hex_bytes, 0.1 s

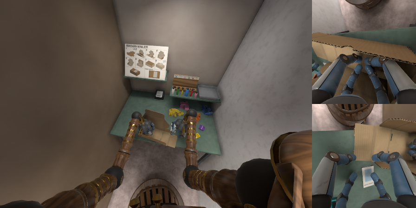R 193 927 478, -31 95 -6, -49 -10 87, 72, tips 0 -46 179, 46 0 179, 0 46 179, -45 0 178. L -56 951 498, 36 93 2, -82 32 -47, 16, tips 0 15 175, 21 0 179, 0 -21 179, -19 -1 178. Base. Head -8 47. Camera 973, 0 74 67, 100 0 0

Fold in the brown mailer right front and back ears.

7FD805804800800800A1C800800800800800800800800800800800800800800800800800800D6C8008108078008008008008008007F3808806800800800800800
